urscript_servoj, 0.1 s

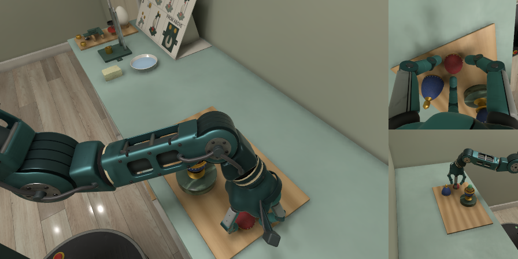R joints 17 25 77 -19 -67 -150, 550 -183 38, 0 0 -100, -70 71 0, 55, tips 0 -36 153, 31 18 153, -31 18 153. Torso joints 707. Camera 384 -350 557, 24 63 -74, 91 -41 -6
servoj([0.3040, 0.4426, 1.3390, -0.3353, -1.1670, -2.6233])
rq_move(160)
set_thumb([0.000, -0.036, 0.153])
set_index([0.031, 0.018, 0.153])
set_middle([-0.031, 0.018, 0.153])
set_torso([0.707])

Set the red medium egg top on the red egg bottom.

servoj([0.3038, 0.4387, 1.3102, -0.3412, -1.1341, -2.6098])
rq_move(177)
set_thumb([0.000, -0.031, 0.153])
set_index([0.027, 0.015, 0.153])
set_middle([-0.026, 0.015, 0.153])
